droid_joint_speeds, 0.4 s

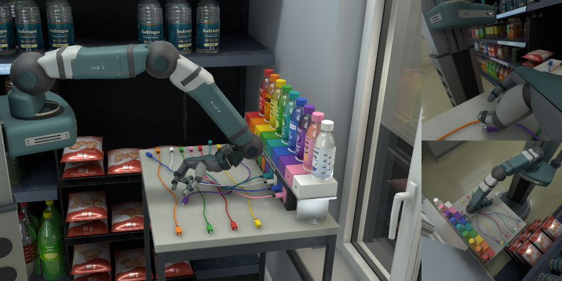R joints 26 77 64 100 -120, 391 -201 45, -73 -23 -65, -35 93 7, 11, tips 15 28 124, 15 66 125, 6 43 74. Torso joints 733. Base. Camera -174 -1384 752, 45 80 -39, 87 -48 1

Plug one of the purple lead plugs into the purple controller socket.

[-0.01, 0.16, -0.28, 0.13, 0.02, 0.88, 0.000, 0.000, 0.000, 0.000, 0.000, 0.000, 0.000, 0.000, 0.000, 0.000, 0.000, 0.000, 0.000]
